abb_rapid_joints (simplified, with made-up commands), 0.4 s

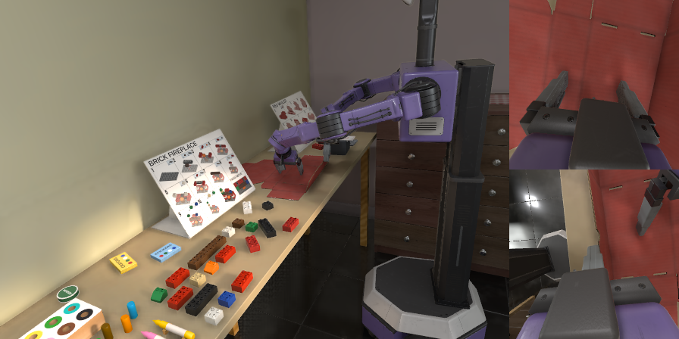R joints 73 44 87 115 -82 -62 1, 419 -17 72, 3 50 -87, 100 -8 -1, 0. L joints 79 19 77 62 -45 -63 -49, 580 10 20, -4 -51 -86, -100 9 0, 93. Torso joints 739. Base. Camera 167 1484 624, 35 -87 -36, -94 -33 -10
T_ROB_R: MoveAbsJ [73.0,44.0,87.2,114.8,-81.8,-62.2,0.6], v10, fine, tool0;
T_ROB_R: g_MoveTo 0.0;
T_ROB_L: MoveAbsJ [78.8,18.9,76.6,61.6,-44.9,-62.6,-48.6], v10, fine, tool0;
T_ROB_L: g_MoveTo 93.3;
Set_torso [738.8];
Set_base [0.0,0.0,0.0];

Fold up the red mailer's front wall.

T_ROB_R: MoveAbsJ [72.9,43.3,87.7,112.3,-80.7,-62.2,-1.5], v30, fine, tool0;
T_ROB_L: MoveAbsJ [77.6,18.0,76.2,60.3,-45.5,-62.0,-49.6], v30, fine, tool0;
T_ROB_L: g_MoveTo 94.0;
Set_torso [737.6];
Set_base [-0.1,0.0,0.0];
